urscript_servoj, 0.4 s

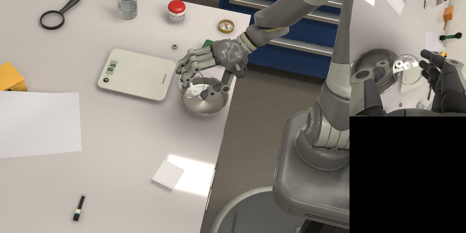R joints 81 12 30 142 -99 -56 72, 433 -137 122, 62 44 -65, 69 9 72, 66, tips 0 -49 176, 30 40 178, 0 40 178, -30 52 178. Torso joints 734. Camera 303 813 1307, 11 -57 -82, -97 -24 4
servoj([1.4159, 0.2138, 0.5303, 2.4748, -1.7210, -0.9816, 1.2564])
rq_move(144)
set_thumb([0.000, -0.049, 0.176])
set_index([0.030, 0.040, 0.178])
set_middle([0.000, 0.040, 0.178])
set_ring([-0.030, 0.052, 0.178])
set_torso([0.734])

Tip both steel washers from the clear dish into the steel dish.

servoj([1.4486, 0.2302, 0.4807, 2.4514, -1.8273, -1.0317, 1.0006])
rq_move(169)
set_thumb([0.000, -0.041, 0.175])
set_ring([-0.030, 0.039, 0.177])
